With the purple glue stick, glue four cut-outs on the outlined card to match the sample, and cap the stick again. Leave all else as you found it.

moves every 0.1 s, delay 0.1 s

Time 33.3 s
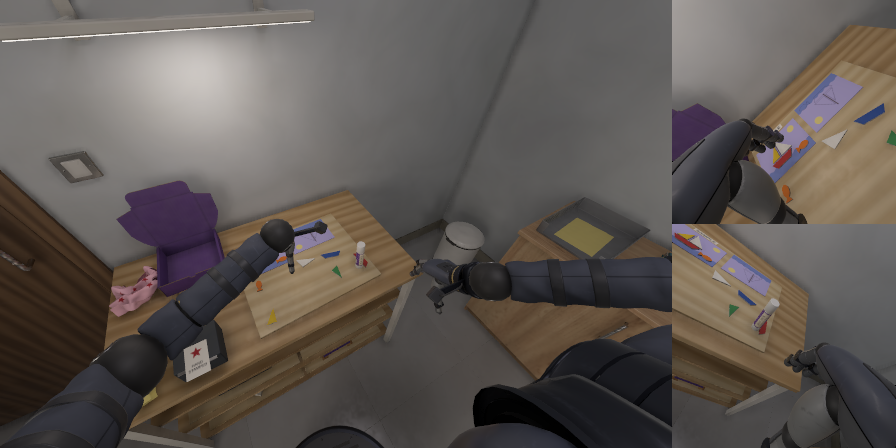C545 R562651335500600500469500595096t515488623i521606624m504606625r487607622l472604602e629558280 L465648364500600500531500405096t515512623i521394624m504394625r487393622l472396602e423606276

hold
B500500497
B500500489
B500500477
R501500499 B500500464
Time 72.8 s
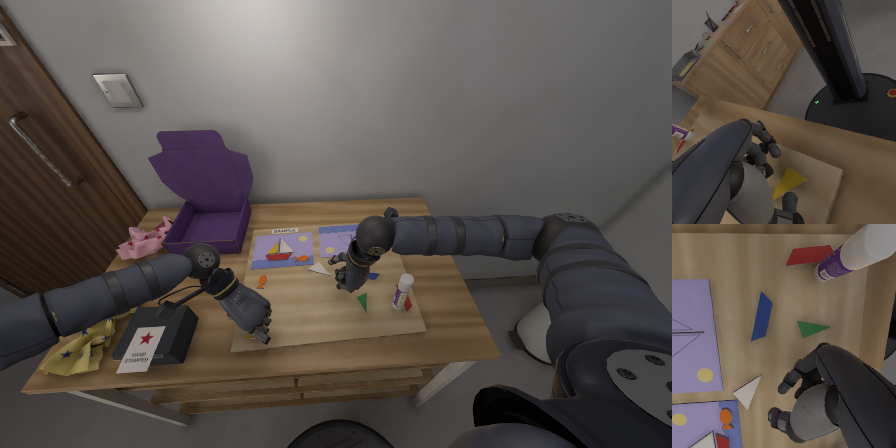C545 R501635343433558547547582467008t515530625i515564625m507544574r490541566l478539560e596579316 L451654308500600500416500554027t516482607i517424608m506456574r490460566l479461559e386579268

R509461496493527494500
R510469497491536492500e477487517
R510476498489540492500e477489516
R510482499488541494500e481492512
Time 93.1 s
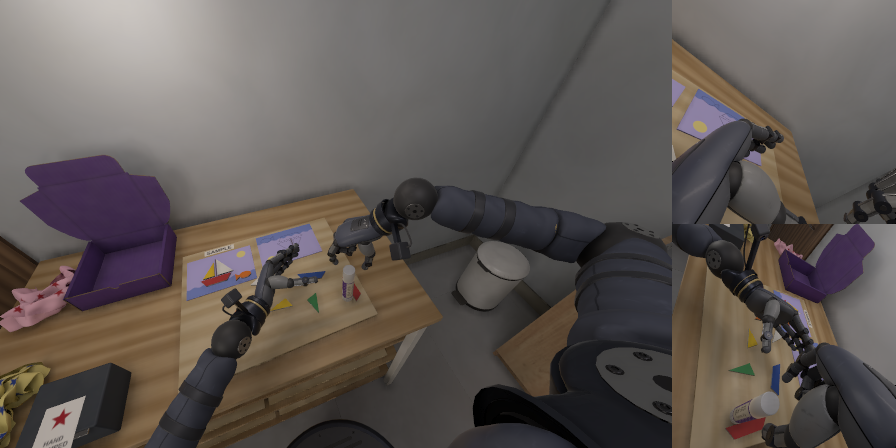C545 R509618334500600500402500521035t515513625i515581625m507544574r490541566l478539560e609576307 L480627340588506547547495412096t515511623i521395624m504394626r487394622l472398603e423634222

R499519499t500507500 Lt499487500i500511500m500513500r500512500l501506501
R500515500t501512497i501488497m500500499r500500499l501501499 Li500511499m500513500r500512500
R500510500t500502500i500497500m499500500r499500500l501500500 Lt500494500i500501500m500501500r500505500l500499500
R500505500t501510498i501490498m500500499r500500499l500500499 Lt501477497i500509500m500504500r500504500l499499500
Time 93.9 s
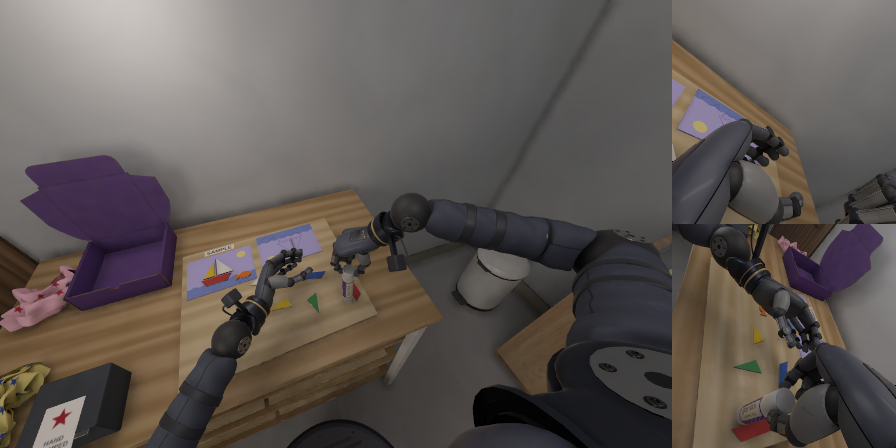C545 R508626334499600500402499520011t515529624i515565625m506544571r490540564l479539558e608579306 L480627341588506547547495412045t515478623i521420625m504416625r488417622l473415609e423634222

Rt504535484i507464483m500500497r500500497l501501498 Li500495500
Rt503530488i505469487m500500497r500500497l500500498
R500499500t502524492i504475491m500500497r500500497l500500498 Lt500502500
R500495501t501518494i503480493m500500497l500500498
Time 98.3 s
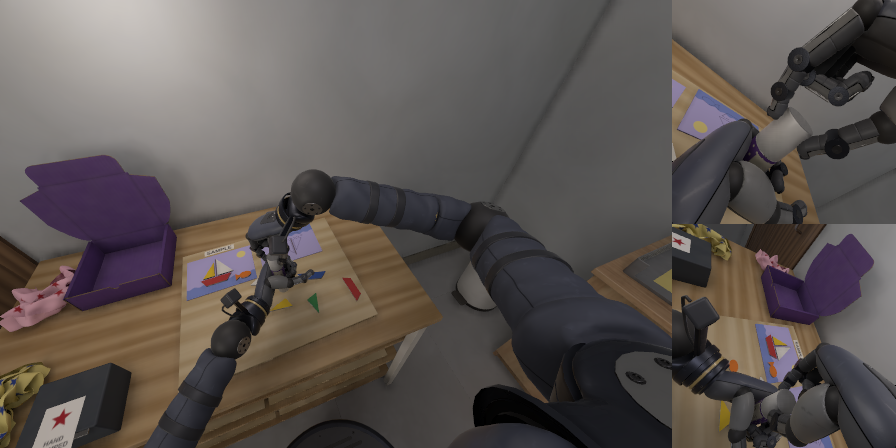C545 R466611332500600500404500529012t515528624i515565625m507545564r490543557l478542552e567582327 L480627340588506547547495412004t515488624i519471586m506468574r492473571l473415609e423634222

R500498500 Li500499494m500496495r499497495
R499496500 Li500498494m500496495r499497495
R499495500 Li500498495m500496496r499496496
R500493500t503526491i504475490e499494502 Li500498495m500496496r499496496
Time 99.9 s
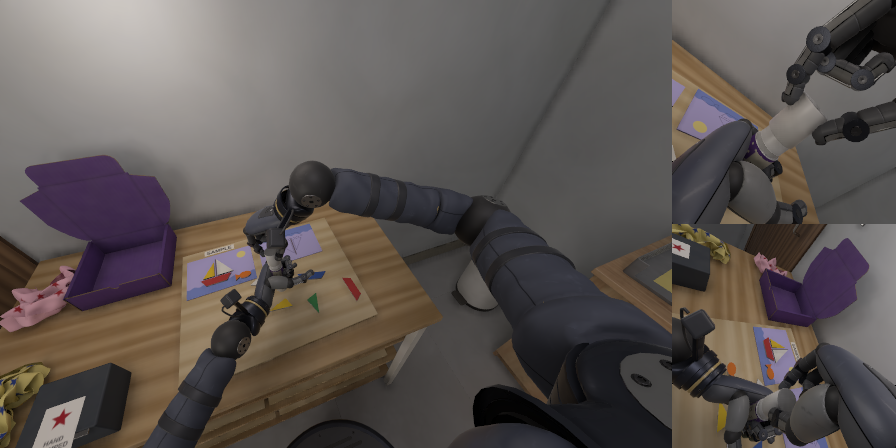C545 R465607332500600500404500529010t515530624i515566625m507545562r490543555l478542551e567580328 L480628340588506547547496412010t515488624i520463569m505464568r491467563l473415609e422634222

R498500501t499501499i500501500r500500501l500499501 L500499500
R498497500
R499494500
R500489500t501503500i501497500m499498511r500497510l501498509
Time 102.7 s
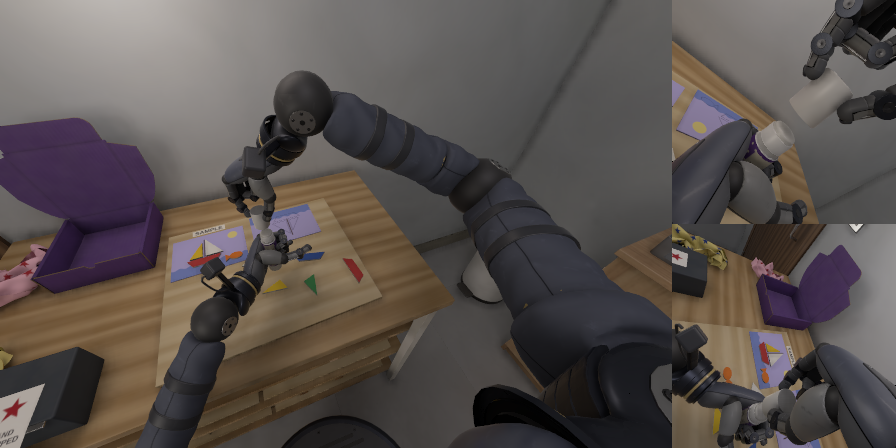C545 R465577332499600500404500529011t515529624i515567625m507544568r490541561l478540555e561563332 L480604340588506547547496412009t515488624i520463569m505465568r491468562l472415609e428634227

Rt501514496i502486496m500500497r500501497l501501498 Le500504501
Ri502486496m500500497r500501497l500501498
hold
Rm500501498l500501498
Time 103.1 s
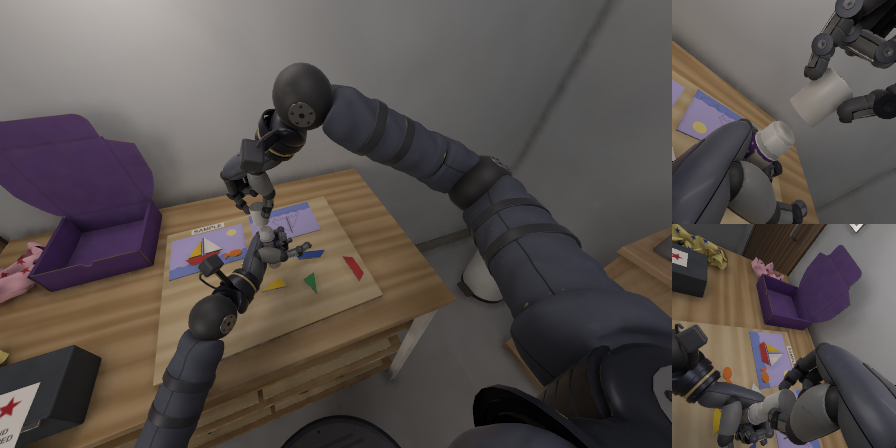C545 R465576332500600500404500529010t515530624i515566625m507544564r490542557l479541553e560562333 L480602341588506547547496412009t515488624i520463569m505465568r491468562l472415609e428635228

Ri502487497r499501499
Rt501512497
Ri502488497
Rt501510497i502490497r500500499
R504498502t501508498i501492498
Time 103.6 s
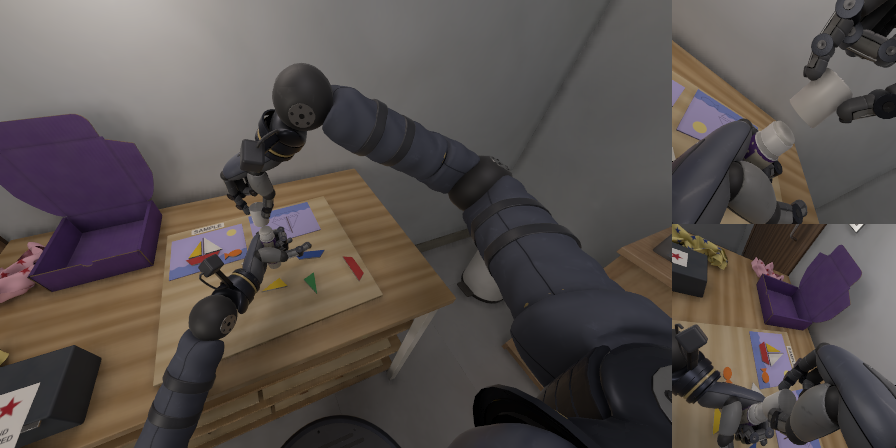C545 R465576332500600500404500529011t515530624i515566625m507545563r489543556l478542551e560563333 L480602341588506547547496412009t515488624i520463569m505465568r491468562l472415609e428635227

R510496506t500506499i500494499
R522500513500499500500t501508498i501492498m500500501r500500501l500500501
R534509521500498500500t501509498
R540520527500498500500t501507498i501493498
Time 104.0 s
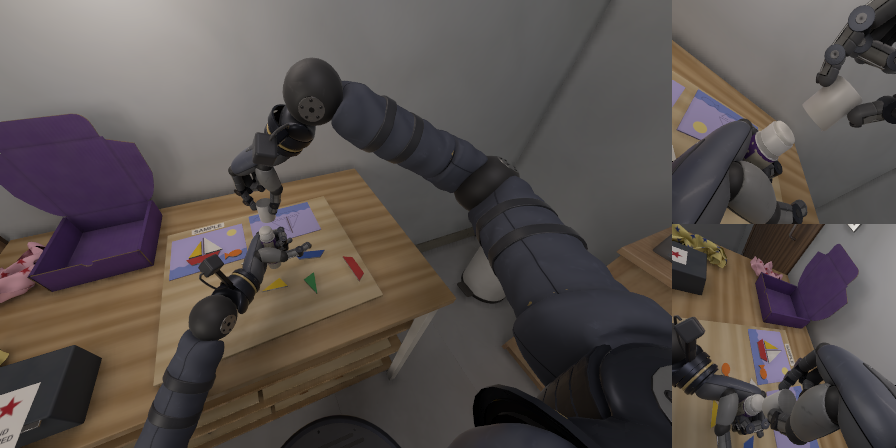C545 R469575335500600500404500528012t515529624i515567625m507545563r490543556l478542551e565563332 L480602341588506547547496412009t515488624i520463569m505465568r491468562l472415609e428635228

R540530528500498501500i500494499
R536537526500497501500i500493498l501499500
R533541524500497500500t501510498i501490498
R530545523500498500500
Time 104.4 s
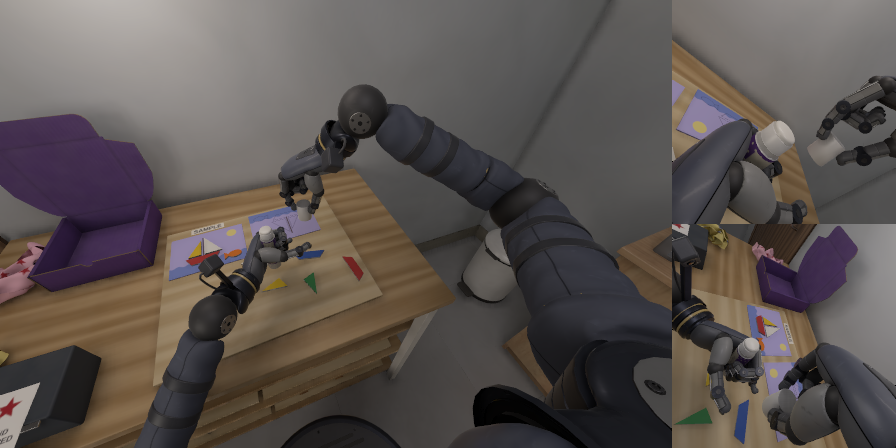C545 R486587346498600500403499525012t515529624i515567625m507545564r490543557l478542552e581571326 L480602340588506547547496412009t515488624i520463569m505465568r491468562l472415609e428635227

R527547521500498500500m500500499r500500499l500501499
R524549518500498500500t500508498i501492498e520515485
R521551516501498500500t500506499i501494499e516514486
R515546512t500504499i500496499m500500501r500500501l501499501
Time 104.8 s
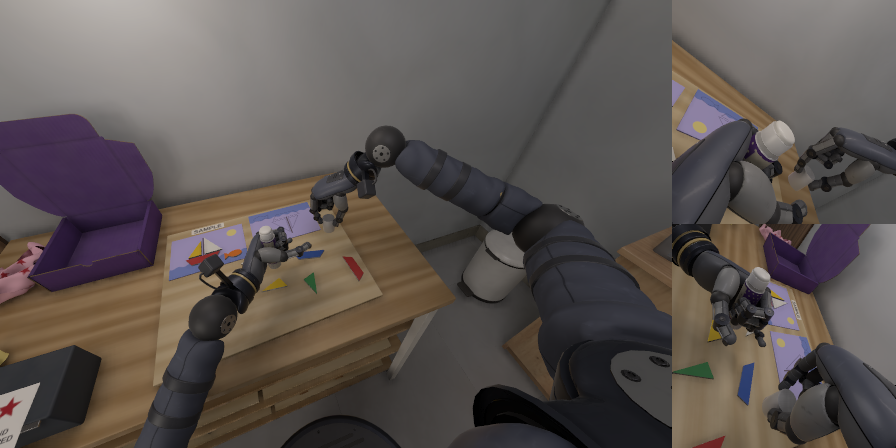C545 R498607355498600499402499522011t515529624i515566625m507545563r490543556l478542551e591579319 L480602341588506547547496412009t515488624i520463569m505465568r491468562l472415609e428635227

R508538506500499500500t500503499i500497499m500499503r500499502l501499502
R503525503m500499504r500499503l501499503
R501513501t500502499i500498499m500499504r500499503l500499503
R500505500t501504499i501495499m500500503r500499503l500499503
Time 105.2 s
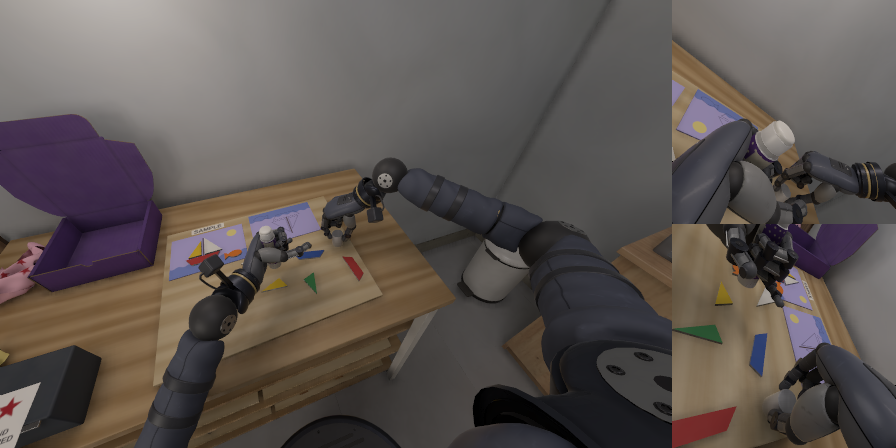C545 R502623359498600500402498520012t515529624i515567625m507544565r490542558l479541552e594584316 L480602341588506547547496412009t515488624i520463569m505465568r491468562l472415609e428635227

Rt501509498i502491498r500500501l500500501
Rt501515496i502485496m500500499r500500499l501500499
Rt502523492i503477492m500500498r500501498l501501498
Rt501520493l500500498
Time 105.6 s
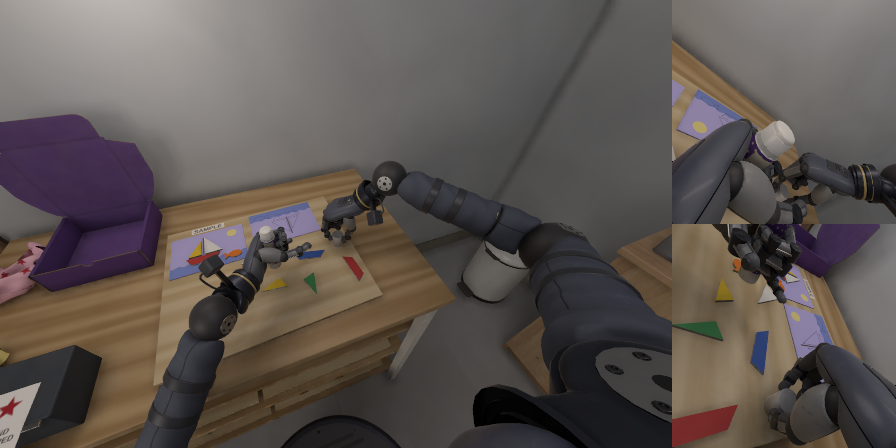C545 R502625359498600500402498520010t515530624i515566625m507544568r490541560l478540555e594585316 L480602341588506547547496412009t515488624i520463569m505465568r491468562l472415609e428635228

Rt502519494i503484495m500500498r500500498
Rt501504500i501499501m500500501r500500499
Rt500485503i499518503m500499503r500500502l501500501
Rt499468501i499534500m499500507r500500502l501499504
Rt500461498i500531498r500499506l500499503
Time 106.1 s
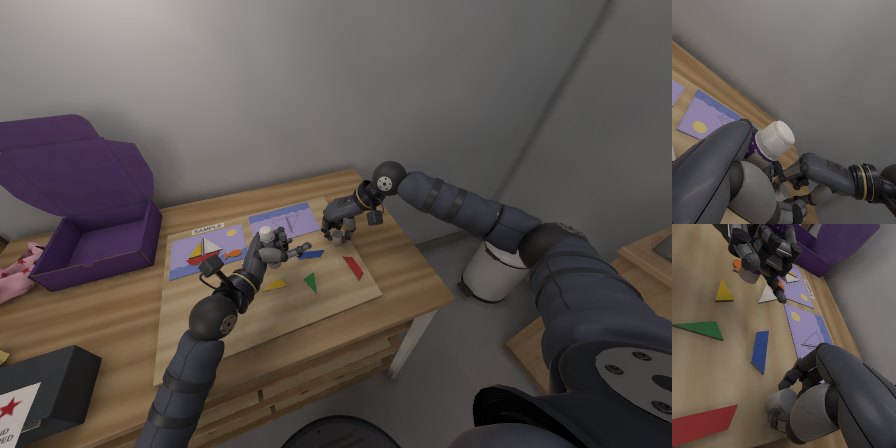C545 R502625359498600500402498520014t515528625i515570627m507543567r490542559l478540553e594585316 L480602341588506547547496412009t515488624i520463569m505465568r491468562l472415609e428635228

Rt501473497i501520496m500501505
Rt501486497i501510497r500499505l500500502
Ri500505499m500500501r500500502
Rr500500501
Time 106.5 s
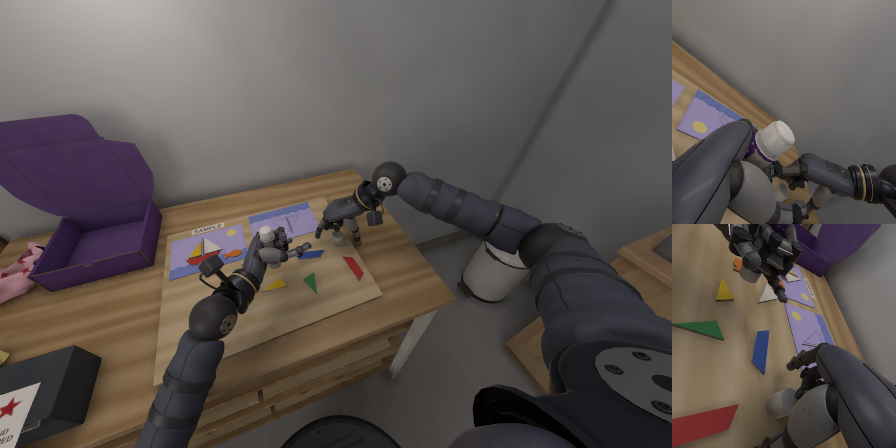C545 R502625359498600500402498520069t515490624i515604624m506544574r490541565l478539557e594585316 L480602341588506547547496412009t515488624i520463569m505465568r491468562l472415609e428635227

Rt500499500l500500502
hold
hold
R500495500t500514502i500487502 L501499496502501504500
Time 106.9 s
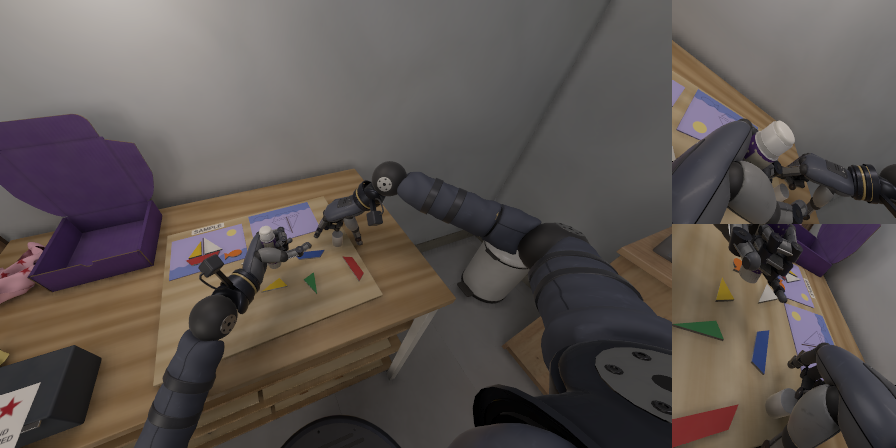C545 R502625359498600500402498520072t515488623i515606624m506544574r490541566l478539559e594585316 L480602341588506547547496412009t515488624i520463569m505465568r491468562l472415609e428635227

R500489499t500512501i500483500l501500500 L502499491505503509500
R500480497500503500500t500512500i500485496 L504498484509506517500
R500475493500507500500t500508496i500488487 L505497480513508523500
R500476484500516500500t500510490i501489484 L506496477515509526500
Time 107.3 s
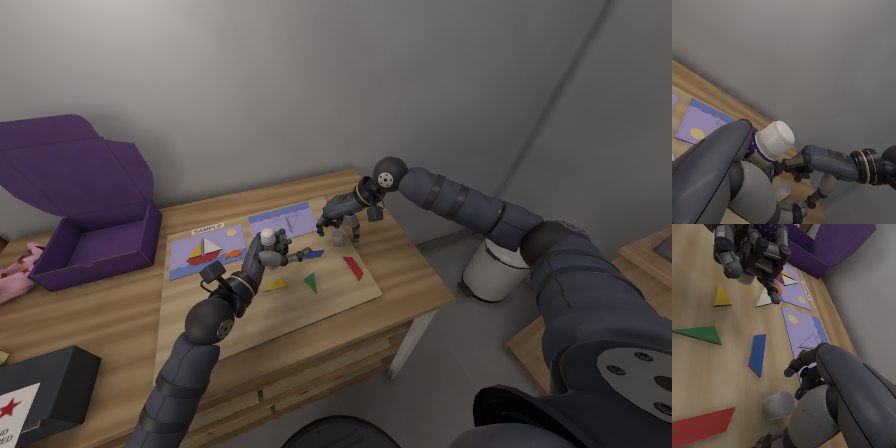C545 R502620359498600500402498522050t515501624i515588624m506544574r490541566l479539559e594583316 L481602337589515544543508410009t515488624i520463569m505465568r491468562l472415609e422633227

R501482475500525499500t500512483i501492488 L505497477516509527500
R502493469500531498500t501510486i501497495 L504497478516509528500
R501504469500532499500t500504492i500499499 L503498481516509528500
R500510477499525500500t499501500i500497499 L501499484516509528500
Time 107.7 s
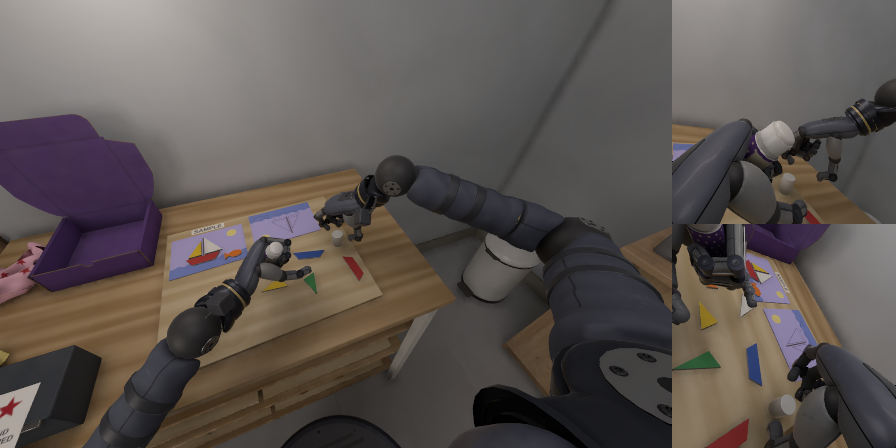C545 R503613349500600501414500552030t516515609i516577608m506544574r490541566l479539559e599580314 L483602327583540539521543412009t515488624i520463569m505465568r491468562l472415609e405626227

R500510486499516500500t500507499i501492497m500500498r500500498l500500499 L500499486515510528500
R500506494500508500500t500502499i500501500m500500501r500500501l500500501 L499499489515510528500
Ri500503501m500500501r500500501l500500501 L497500492515509527500
L496501495515509527500
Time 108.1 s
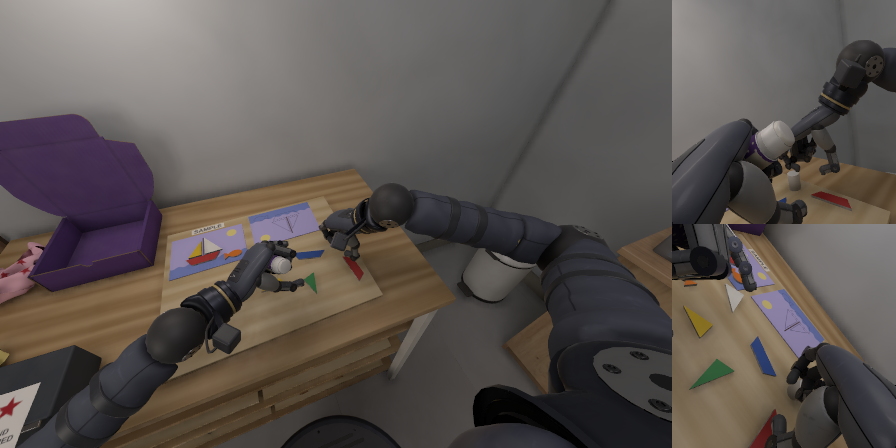C545 R503617342500600500431500573023t516520607i517572606m506544573r490540565l479539559e599583313 L483603321567562541487564424009t515488624i520463569m505465568r491468562l472415609e391615232

R500500500 L495502501514508528500
L493505513512506527500
L490508525510504526500
L488512537507501526500
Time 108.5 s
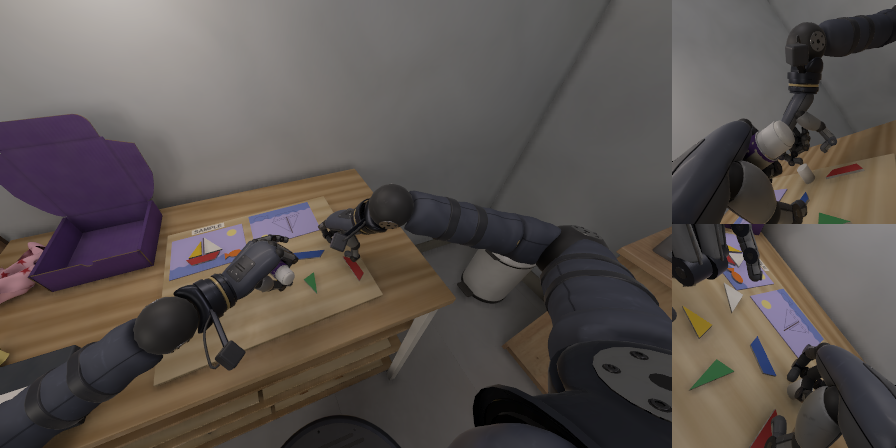C545 R503617342500600501431499573027t516518606i517576608m506544574r490541566l479539560e599584313 L480604323544575549452566442009t515488624i520463569m505465568r491468562l472415609e382602241

L488513544505499525500e504475539
L488513547505498525500e509477539
L487512548505498525500e513479537
L487512548505498525500e517482536
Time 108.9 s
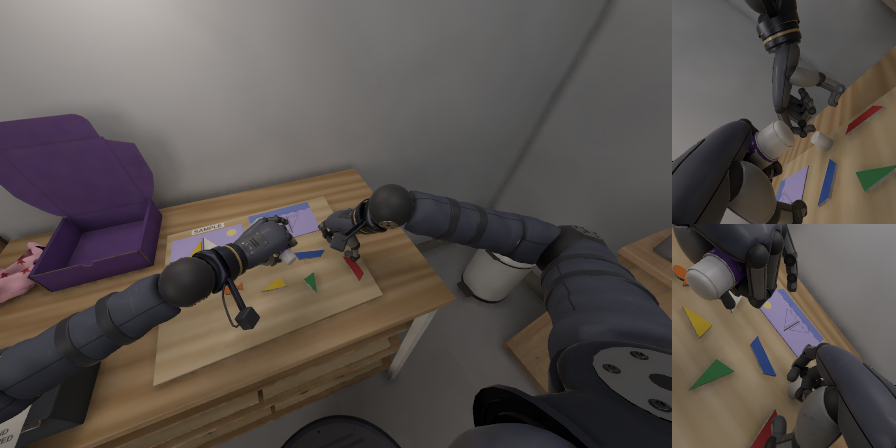C545 R503617342500600501431500573027t516518606i517576608m506544574r490541566l479539560e598584313 L473610340514581557430549447009t515488624i520463569m505465568r491468562l472415609e383591256

L487511548505497526500e519483535
L487510548506497526500e522484533
L488508548506498526500
L488508549506498526500
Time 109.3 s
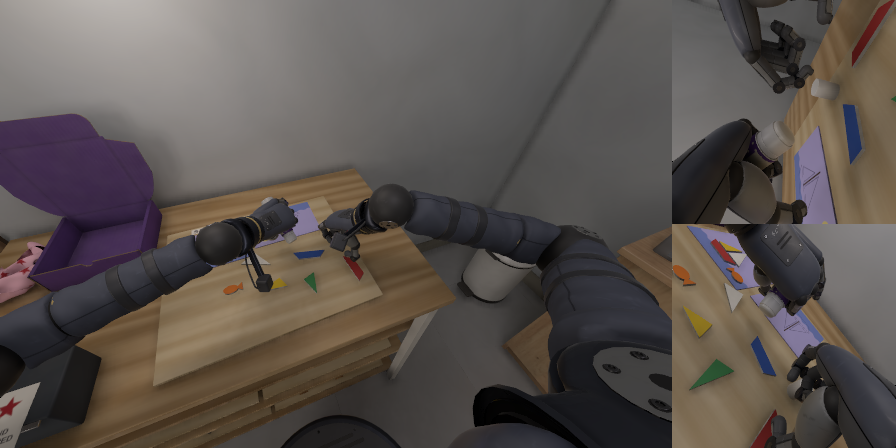C545 R503617342500600501431500573027t516518606i517576608m506544574r490541566l479539560e598583313 L466615362481575563418523447009t515488624i520463569m505465568r491468562l472415609e391584271

L488508549506497527500
L489508550506497527500
L490507549506498527500
L491508545505498525500
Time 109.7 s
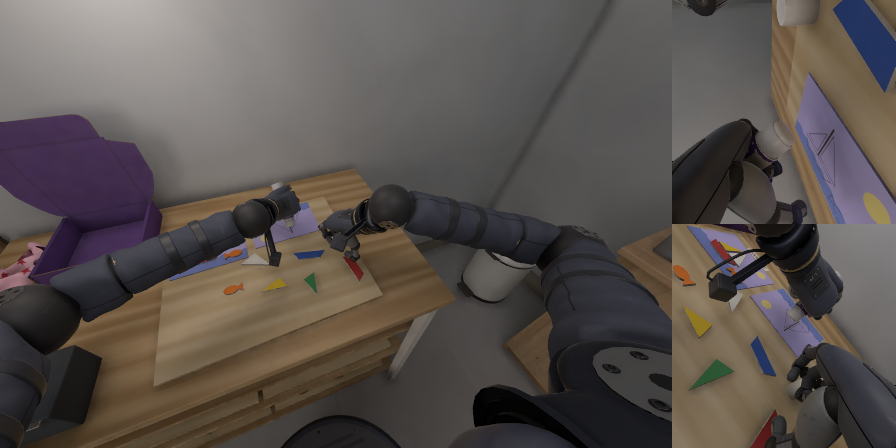C545 R503617342500600501431500573027t516518606i517576608m506544574r490541566l479539560e598584313 L461617381455559567416498446009t515488624i520463569m505465568r491468562l472415609e405578284

L493508539505498521500e542494520
L496511526504499514500e532500512
L498512514502500508500
L500513504
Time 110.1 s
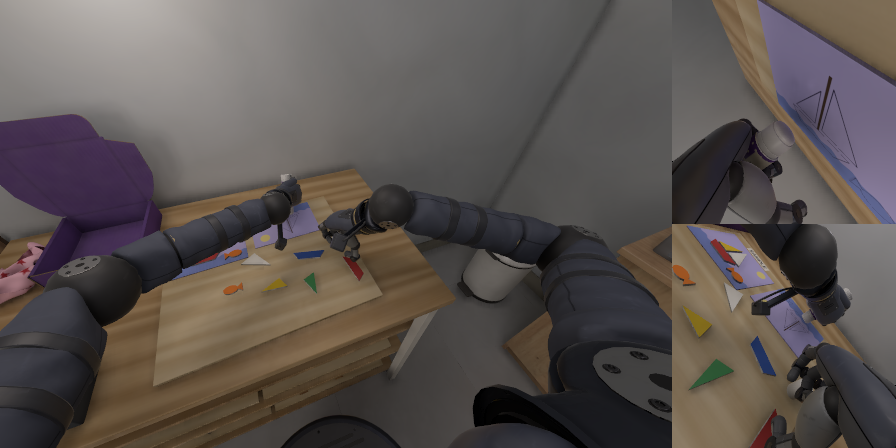C545 R503617342500600500431500573027t516518606i517576608m506544574r490541566l479539560e598584313 L456620400436534569423473442009t515488624i520463569m505465568r491468562l472415609e422576292

L500508501
L500505499
hold
hold
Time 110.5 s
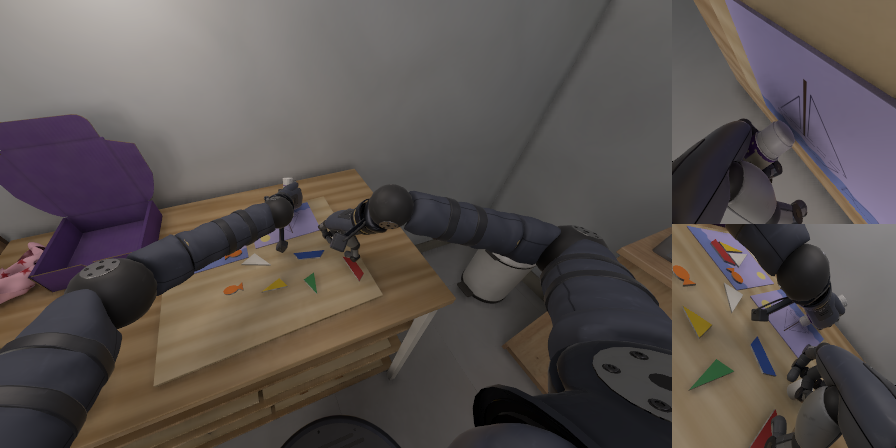C545 R503617342500600501431499573027t516518606i517576608m506544574r490541566l479539560e598584313 L456624401435532569424471442009t515488624i520463569m505465568r491468562l472415609e425578292

L500500500
hold
L501501500
L501503500
L501503500
L500503500
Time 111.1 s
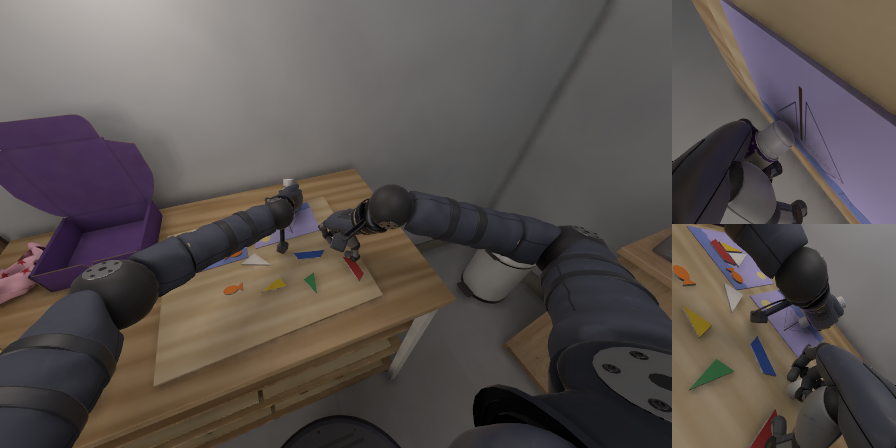C545 R503617342500600500431500573027t516518606i517576608m506544574r490541566l479539560e598584313 L456625401435532569424471442009t515488624i520463569m505465568r491468562l472415609e425579292

L500502500
L500502500
L500503499
L500504499
L500506500
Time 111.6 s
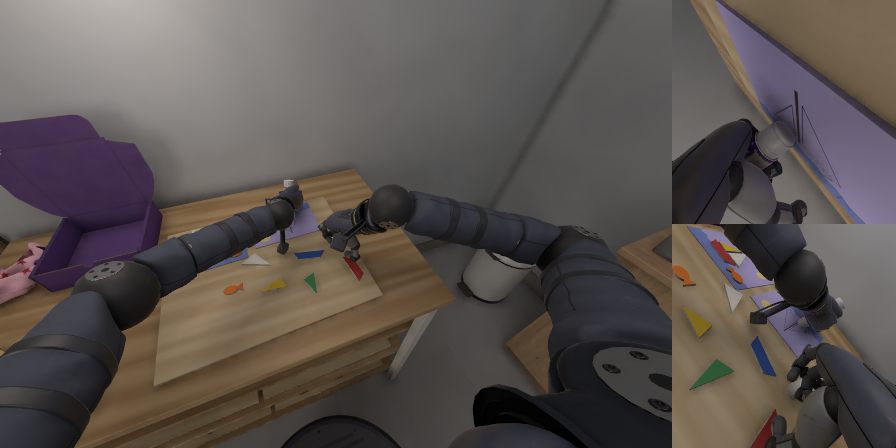C545 R503617342500600501431499573027t516518606i517576608m506544574r490541566l479539560e598584313 L456626402435532569424472442009t515488624i519463569m505465568r491468562l472415609e425579292

L500500500500500500500
hold
hold
hold
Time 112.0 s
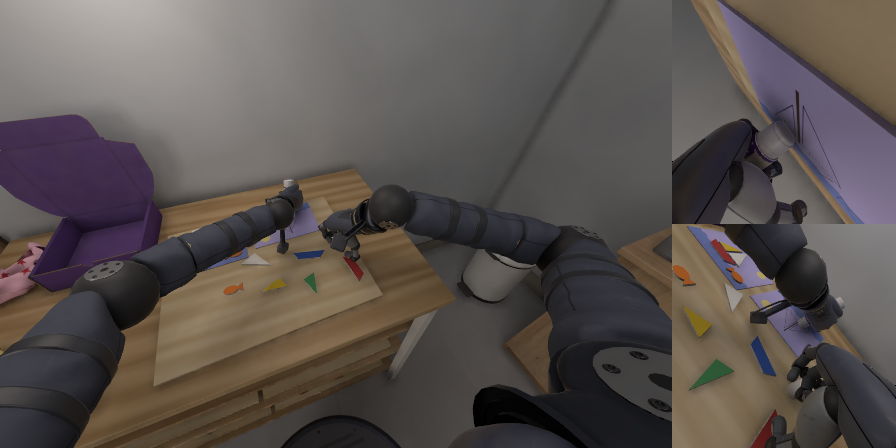C545 R503617342500600500431500573027t516518606i517576608m506544574r490541566l479539560e598584313 L456626401436533569424472442009t515488624i519463568m505465567r491468562l472415609e425579292

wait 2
L500501500
L501501499
L502501495
L504501491501500500500
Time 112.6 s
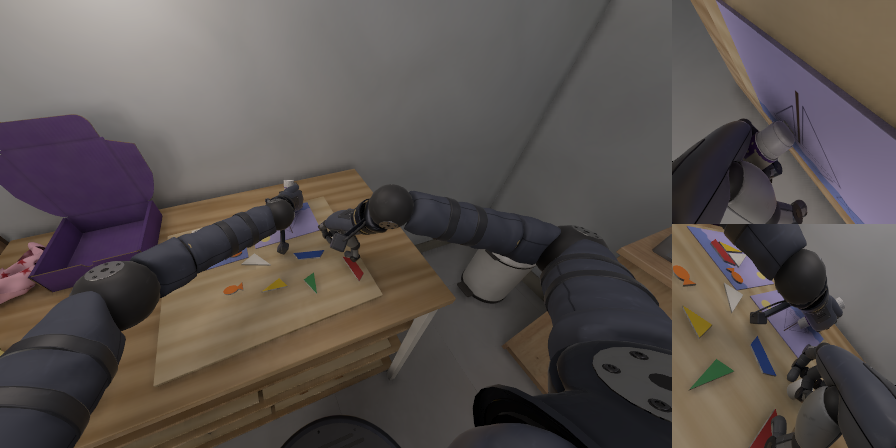C545 R503617342500600501431499573027t516518606i517576608m506544574r490541566l479539560e598584313 L456626401435533569424472442009t515488624i519463569m505465567r491468562l472415609e425579292

L505501488
L504501489
L504501499
L503501509
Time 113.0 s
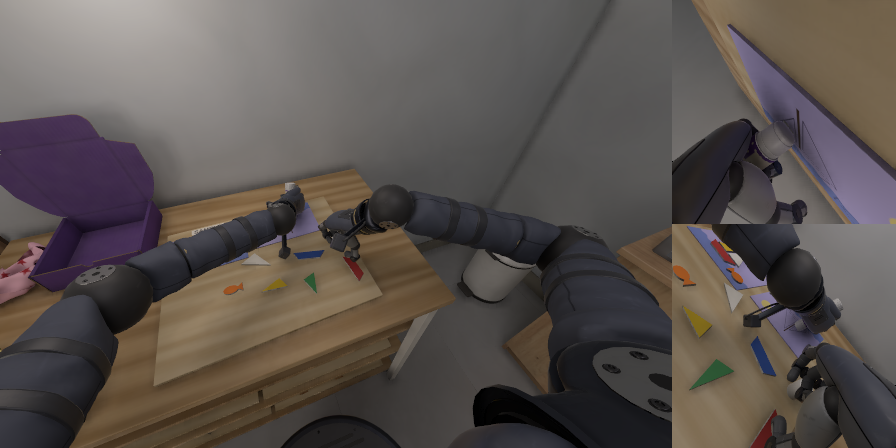C545 R503617342500600501431499573027t516518606i517576608m506544574r490541566l479539560e598584313 L458626398435533569424472442009t515488624i519463569m505465567r491468562l472415609e422580291

L503501514500500501500
L501501513
L496501506
L489500499
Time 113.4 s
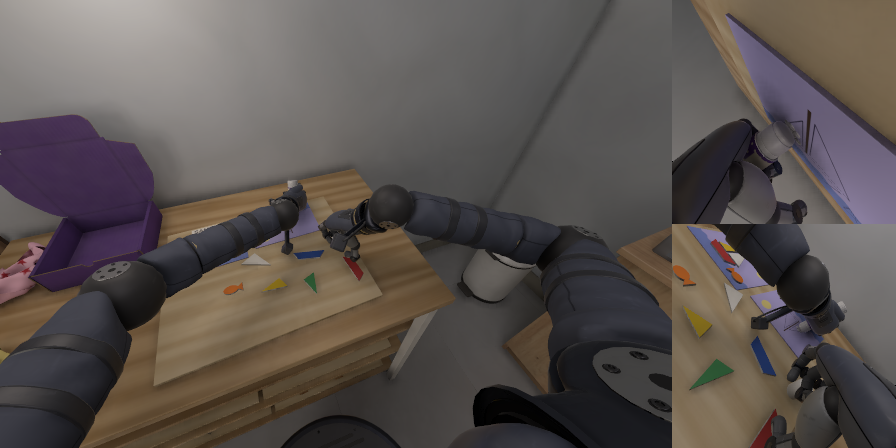C545 R503617342500600501431499573027t516518606i517576608m506544574r490541566l479539560e598584313 L459626402435533569424471442009t515488624i519463568m505465567r491468562l472415609e428580293

L483497495
L482494494
L489494496
hold
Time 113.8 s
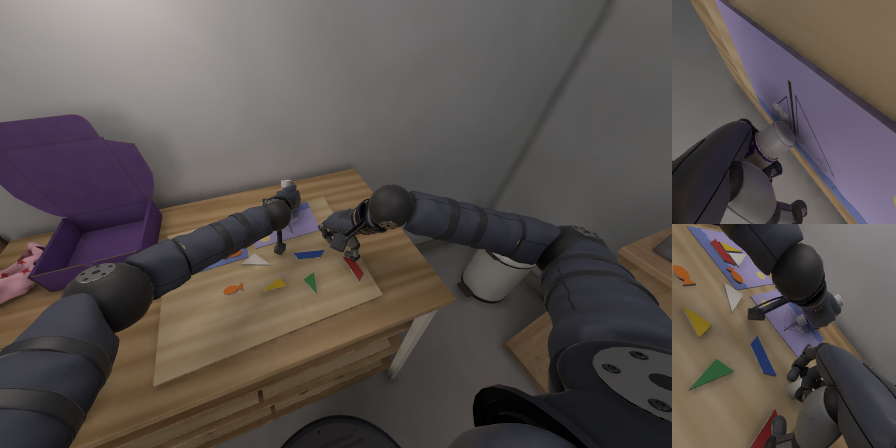C545 R503617342500600500431500573027t516518606i517576608m506544574r490541566l479539560e599584313 L453625400435532569424471442009t515488624i519463568m505465567r491468562l472415609e422579291

hold
hold
L496503498
L491507495
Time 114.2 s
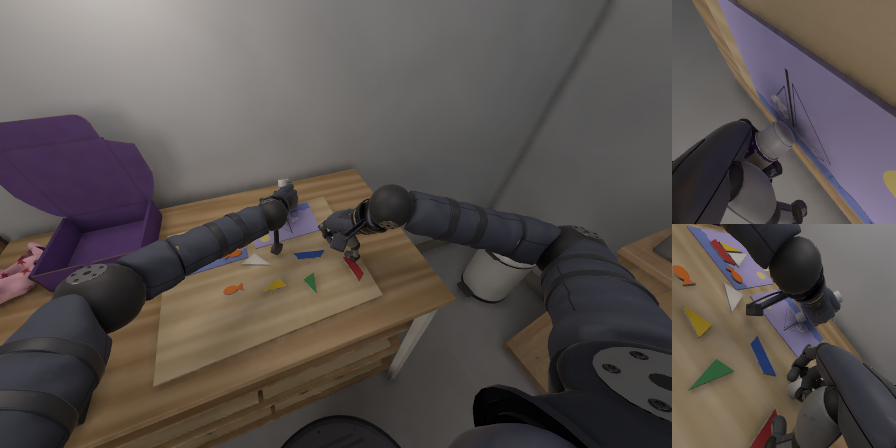C545 R503617342500600500431500573027t516518606i517576608m506544574r490541566l479539560e598584313 L452624400435532569424471442009t515488624i519463568m505465567r491468562l472415609e421579291

L488506494
L488502494
L486502494e487498496
L488502494e488498496
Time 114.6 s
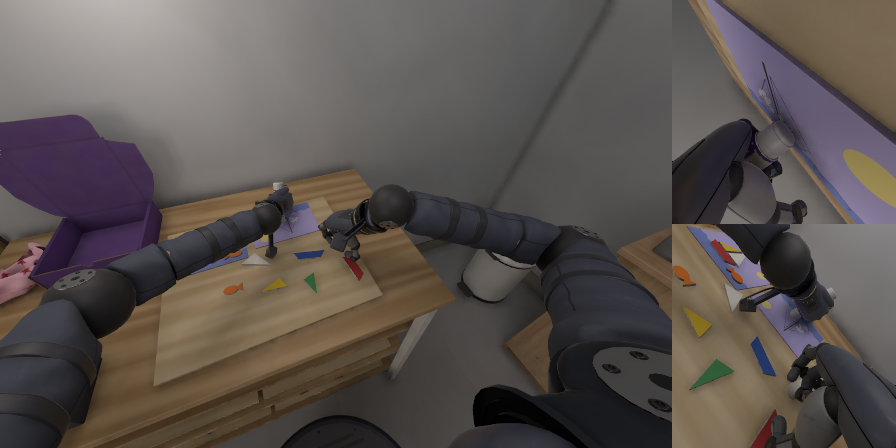C545 R503617342500600501431499573027t516518606i517576608m506544574r490541566l479539560e598584313 L448626398435532569424472442009t515488624i519463568m505465567r491468562l472415609e417580289

L497502493e493500497
L506501492
L513501491
L515501491
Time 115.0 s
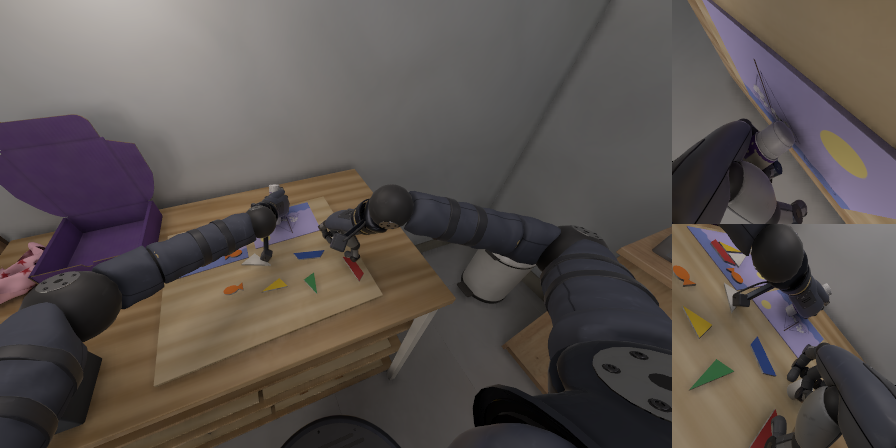C545 R503617342500600501431499573027t516518606i517576608m506544574r490541566l479539560e599584313 L447626395435533569424472442009t515488624i519463568m505465567r491468562l472415609e413580288

L515501491
L514502492
L508502500
L501501507501500500500
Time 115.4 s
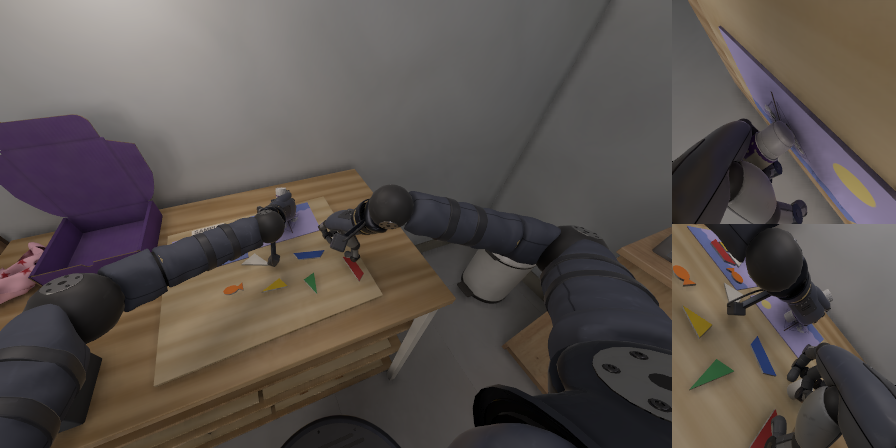C545 R503617342500600501431500573027t516518606i517576608m506544574r490541566l479539560e598584313 L452626392435532569424471442009t515488624i519463568m505465567r491468562l472415609e414581288

L496501512
L495501513
L495501513
L495501513
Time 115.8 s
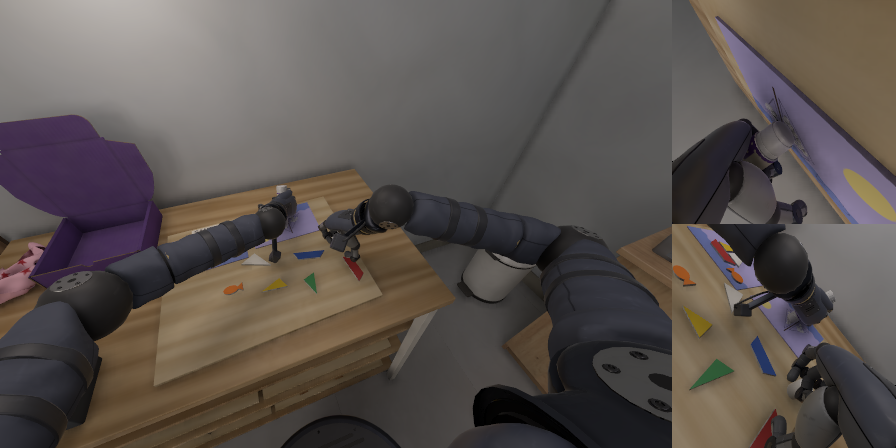C545 R503617342500600501431499573027t516518606i517576608m506544574r490541566l479539560e598584313 L452626396435532569424472442009t515488624i519463568m505465567r491468562l472415609e417580289

L497498513
L500496514
L502498514
L501502511
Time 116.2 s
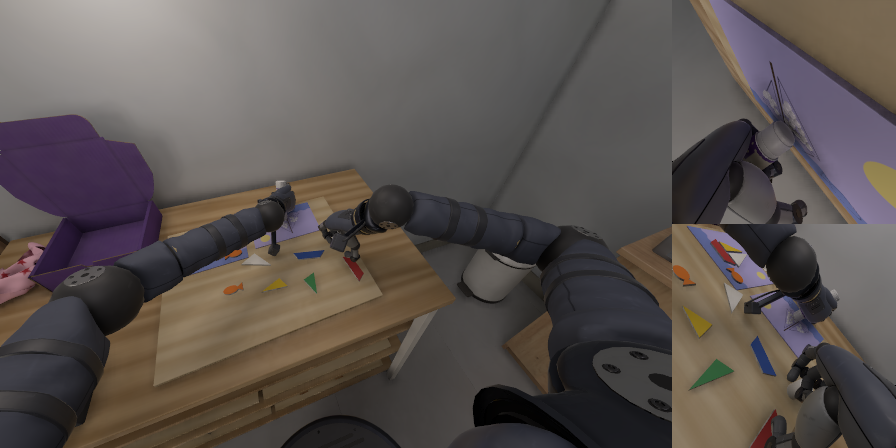C545 R503617342500600501431500573027t516518606i517576608m506544574r490541566l479539560e598584313 L450625400435532569424472442009t515488624i519463568m505465567r491468562l472415609e421580291

L495503504
L488502497
L482502494
L483502494
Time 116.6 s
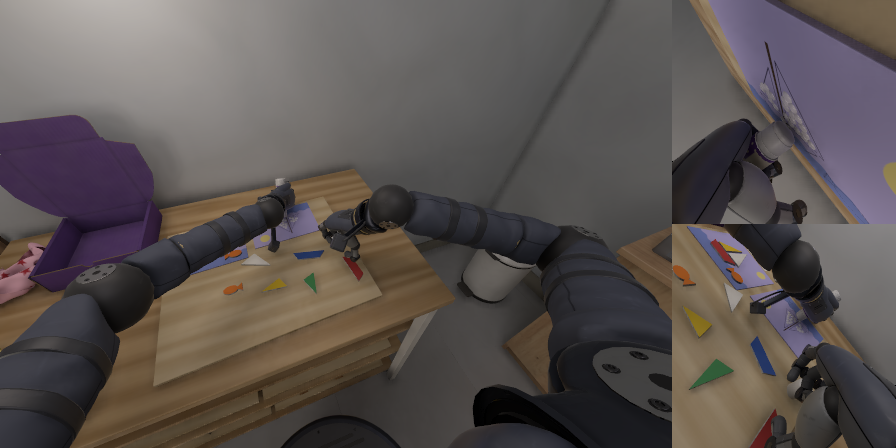C545 R503617342500600501431499573027t516518606i517576608m506544574r490541566l479539560e598584313 L449626403435532569424472442009t515488624i519463568m505465567r491468562l472415609e422580291

L490502500
L498501507
L507501510
L514501509
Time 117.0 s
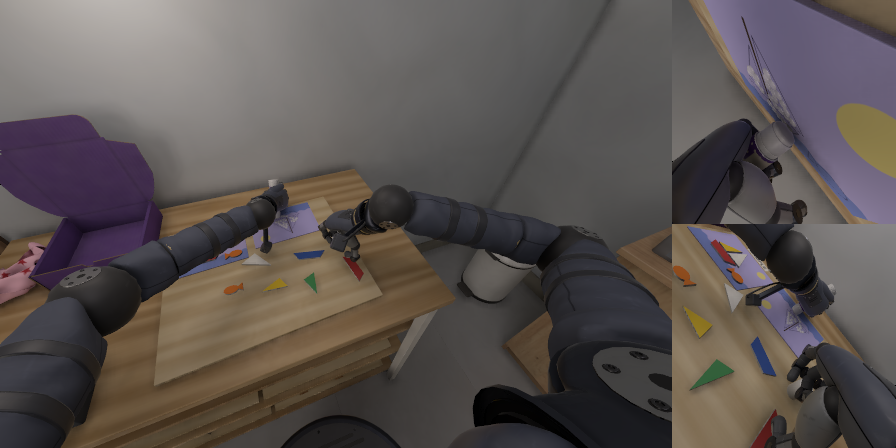C545 R503617342500600501431499573027t516518606i517576608m506544574r490541566l479539560e599584313 L445626403435532569424472442009t515488624i519463568m505465567r491468562l472415609e420580291

L519501507e521498507
L520501507
L520501507
L518501506
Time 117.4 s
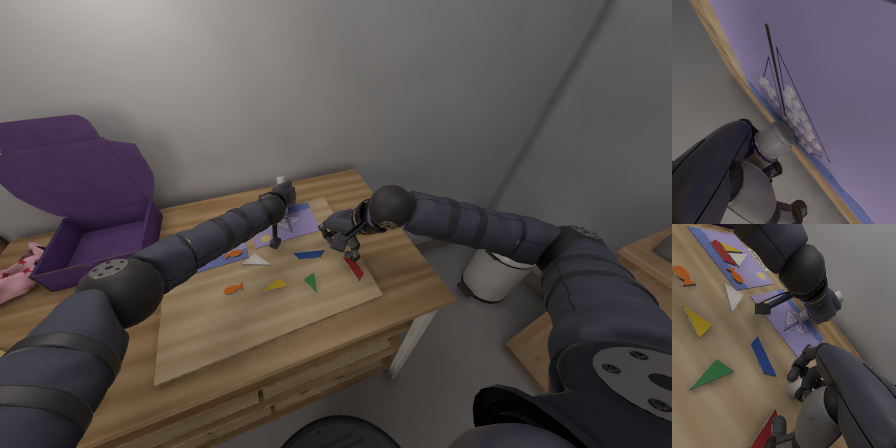C545 R503617342500600501431499573027t516518606i517576608m506544574r490541566l479539560e599584313 L451626407435532569424472442009t515488624i519463568m505465567r491468562l472415609e428579293

L515501502
L510501497
L500501494
L490501493
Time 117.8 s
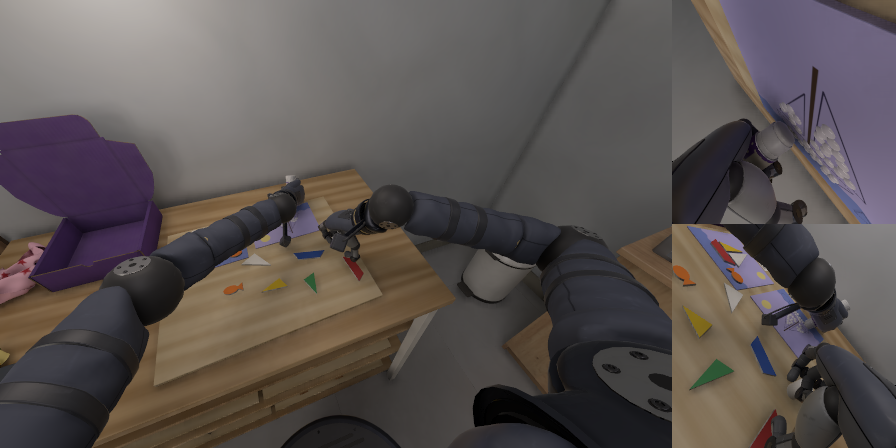C545 R503617342500600501431499573027t516518606i517576608m506544574r490541566l479539560e598584313 L457626407435532569424472442009t515488624i519463568m505465567r491468562l472415609e433579294

L484501493
L482501493
L482498495
L480495496
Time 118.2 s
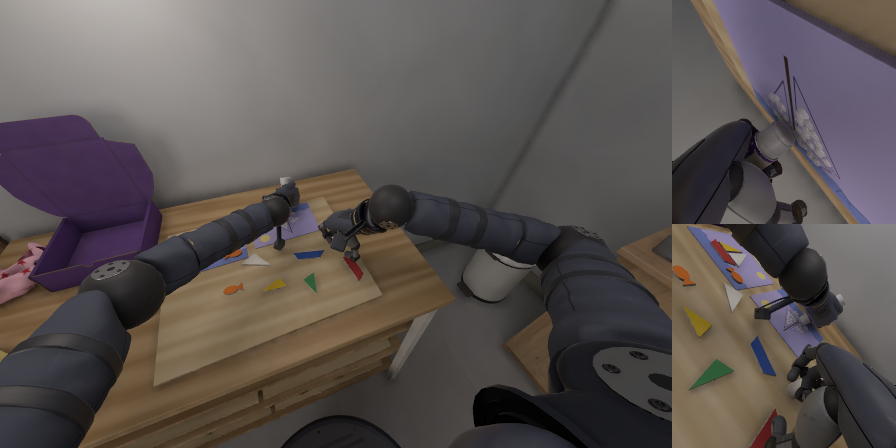C545 R503617342500600501431499573027t516518606i517576608m506544574r490541566l479539560e598584313 L452626405435532569424472442009t515488624i519463568m505465567r491468562l472415609e426579292

L469495495
L459498493
L464502494e475496491
L477505496
